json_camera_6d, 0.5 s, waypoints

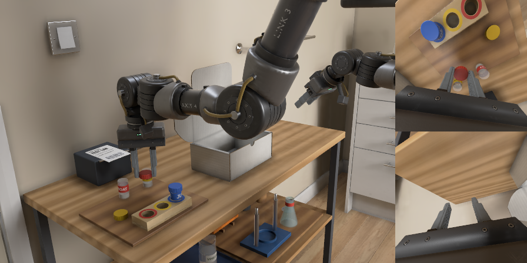R 356 -98 1271, -41 51 76, -78 23 -58, 49. L -130 100 949, 5 95 32, -100 6 -5, 31. Base. Camera 1265, -4 -95 -32
{"right": {"position": [0.356, -0.098, 1.271], "rotation": [0.468, 0.829, -0.307, -0.784, 0.230, -0.577], "gripper": 0.049}, "left": {"position": [-0.130, 0.100, 0.949], "rotation": [0.068, 0.317, -0.946, -0.997, 0.065, -0.050], "gripper": 0.031}, "base": [0.000, 0.000, 0.000]}

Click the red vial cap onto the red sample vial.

{"right": {"position": [0.355, -0.097, 1.272], "rotation": [0.469, 0.828, -0.307, -0.784, 0.230, -0.576], "gripper": 0.049}, "left": {"position": [-0.187, 0.101, 0.943], "rotation": [0.077, 0.316, -0.945, -0.996, 0.061, -0.060], "gripper": 0.000}, "base": [-0.001, 0.000, -0.001]}
